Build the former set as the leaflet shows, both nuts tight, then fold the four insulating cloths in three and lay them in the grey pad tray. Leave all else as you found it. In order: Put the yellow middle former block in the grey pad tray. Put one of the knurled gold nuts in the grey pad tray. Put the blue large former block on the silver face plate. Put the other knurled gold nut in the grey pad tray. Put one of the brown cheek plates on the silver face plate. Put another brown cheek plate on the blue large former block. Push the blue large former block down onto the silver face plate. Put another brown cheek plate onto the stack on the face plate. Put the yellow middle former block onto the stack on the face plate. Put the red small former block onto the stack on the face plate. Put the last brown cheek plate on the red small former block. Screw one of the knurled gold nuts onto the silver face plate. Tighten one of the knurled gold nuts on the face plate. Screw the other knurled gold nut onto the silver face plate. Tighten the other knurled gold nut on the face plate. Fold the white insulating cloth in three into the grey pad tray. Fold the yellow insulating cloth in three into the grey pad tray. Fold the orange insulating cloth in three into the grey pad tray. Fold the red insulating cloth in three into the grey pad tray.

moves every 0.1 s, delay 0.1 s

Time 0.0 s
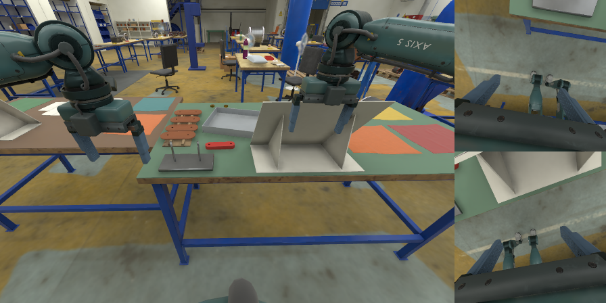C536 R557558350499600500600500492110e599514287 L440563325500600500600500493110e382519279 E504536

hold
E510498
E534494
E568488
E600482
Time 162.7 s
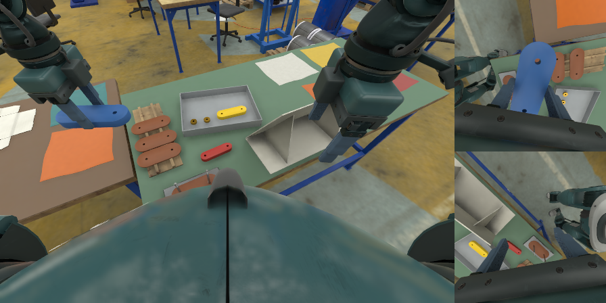C555 R542562300500600500490500400088e614505278 L424571322500600500496500600055e373520267 E500555

B499499437
B499499447
B499499457
B499499470
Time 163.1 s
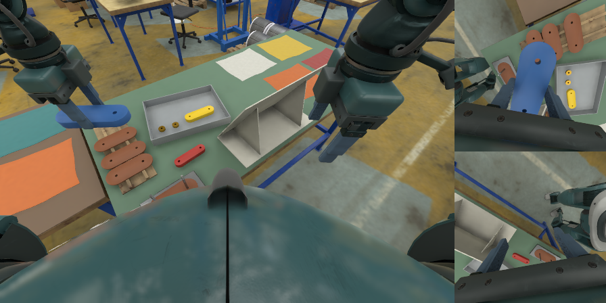C555 R542562300500600500490500400088e616505276 L424571322500600500496500600055e374520269 E500555

B499500483
hold
hold
hold
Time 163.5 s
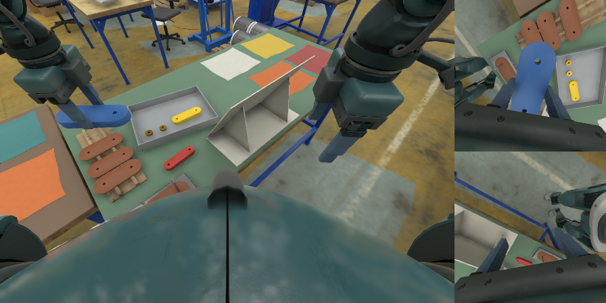C555 R542562300500600500490500400088e614505278 L424571322500600500496500600055e373520267 E500555

hold
hold
hold
L503505497500497500500
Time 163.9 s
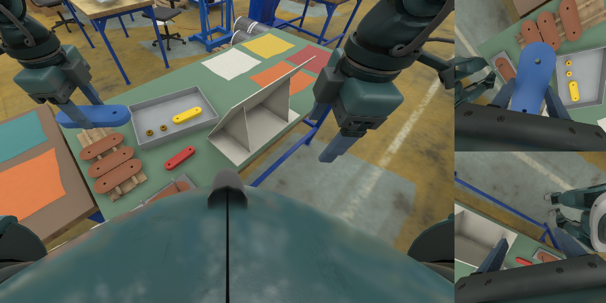C555 R542562300500600500490500400088e614505278 L424571322500600501496499600055e373520267 E500555

L506512495500493500500
L509519492500489500500
L511523490500486500500
L512525489500485500500
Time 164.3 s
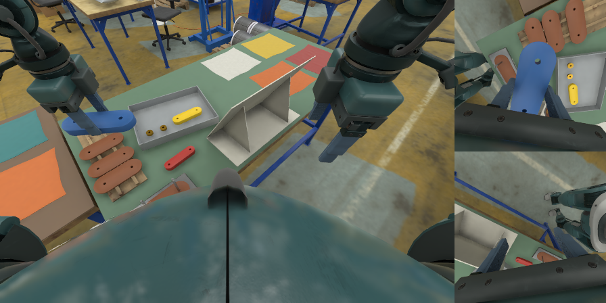C555 R542562300500600500490500400088e614505278 L426576320500600501487499599055e373521267 E500555

L512524489500485499500
L512524490500485499500
L512525490500485500500
L512524490500486500500
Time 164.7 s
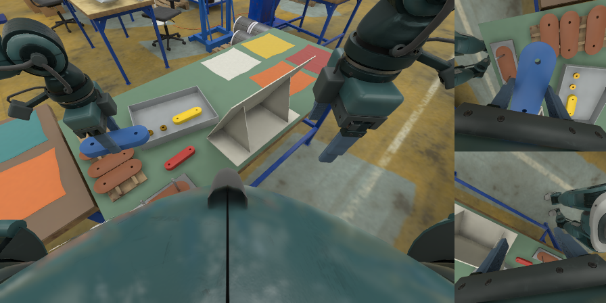C555 R542562300500600500490500400088e614505278 L432587316500600500464500593055e373524269 E500555

L513524489500486500500e503503508
L512524489500485500500e504502509
L512525490500486500500e504504510
L511526490500489499500e505507510
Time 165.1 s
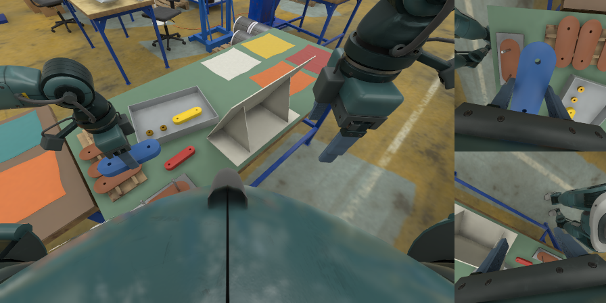C555 R542562300500600500490500400088e614505278 L437598311500600500444499583055e375526273 E500555

L510528490499491499500
L507523492
L504517495500499500500
L502509497
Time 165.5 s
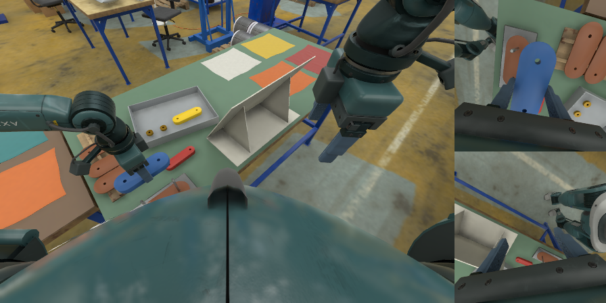C555 R542562300500600500490500400088e614505278 L441610307500600500434501575055e377529277 E500555

hold
hold
hold
L502499498
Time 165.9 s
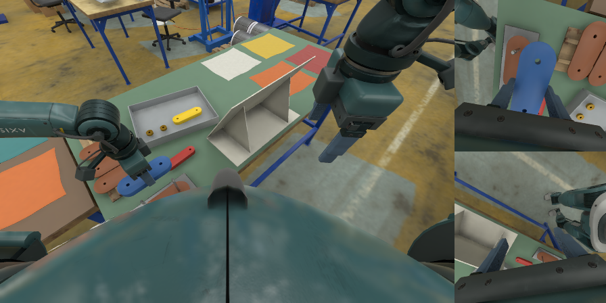C555 R542562300500600500490500400088e614505278 L442613306500600500434500575055e377530278 E500555

L505500495
L508501492
L509501491500499500500
L510501490
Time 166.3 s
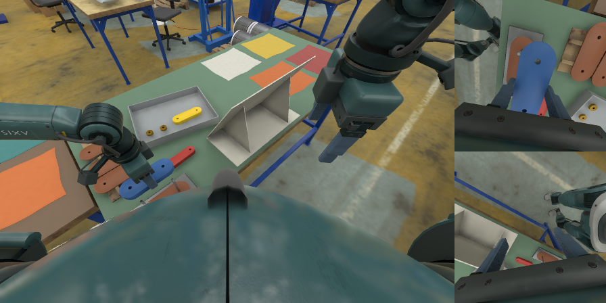C555 R542562300500600500490500400088e614505278 L444613303500600500433500575055e378531279 E500555

L510502490
L509502490
L508503491
L505504494
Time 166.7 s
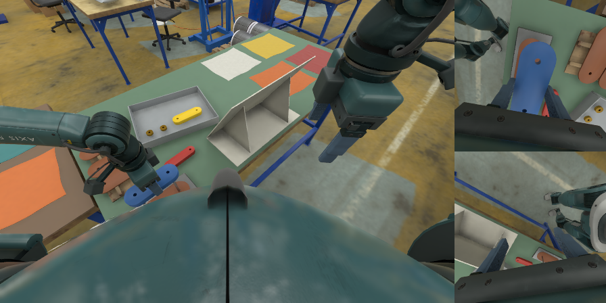C555 R542562300500600500490500400088e614505278 L448614299500600500433500574055e380531282 E500555

L502504497
hold
hold
L500500500
L500500500500500501500
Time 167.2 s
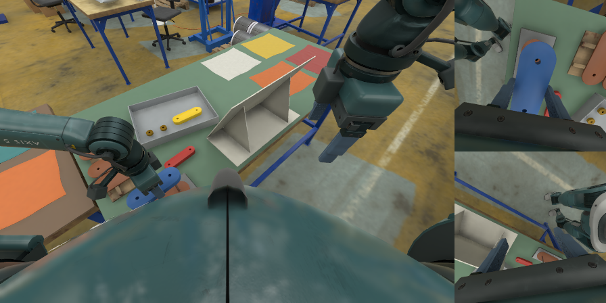C555 R542562300500600500490500400088e614505278 L449615298500600500433500574055e381532283 E500555

hold
hold
L501500500
hold
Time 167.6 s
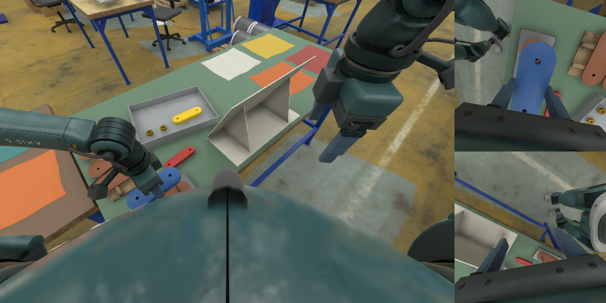C555 R542562300500600500490500400088e614505278 L449615298499600500433500574055e381532284 E500555

L501501501
L500503501
L500503500e502498502
L500503500
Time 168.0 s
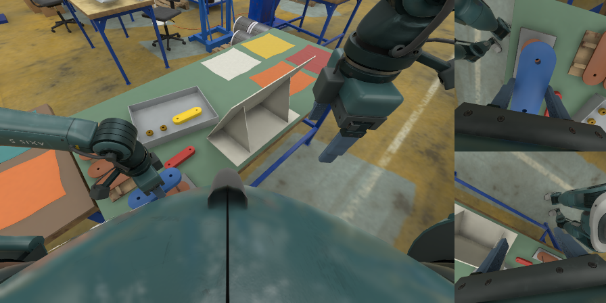C555 R542562300500600500490500400088e614505278 L449617298499600500433500574055e382533285 E500555

L500503500
L500504500
L500505500
L500505500
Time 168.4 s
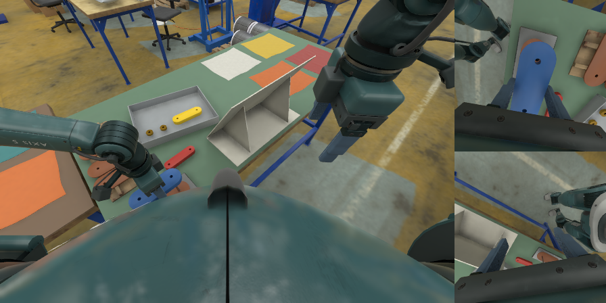C555 R542562300500600500490500400088e614505278 L449618298499600500433500574055e382532285 E500555

L500505500
L500506500
L500506500
L500505500
